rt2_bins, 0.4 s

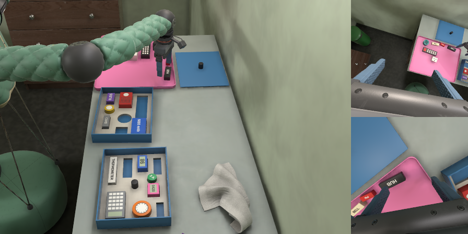R 817 -87 82, 0 -1 -100, -45 -89 1, 98. L 584 387 477, 43 0 -90, 0 -100 0, 110. Base. Camera 660 -1447 966, 12 75 -65, 99 -14 2

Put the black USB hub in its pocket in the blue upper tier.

0 144 164 116 128 128 169 27 128 128 128 128 128 128 0 128 128 128
